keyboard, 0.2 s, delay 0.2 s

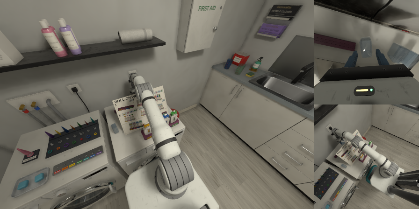R -204 703 809, 0 100 1, 68 -1 73, 56. Base. Camera 787, 0 71 70, 100 0 0

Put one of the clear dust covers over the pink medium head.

> a2 f19 w1
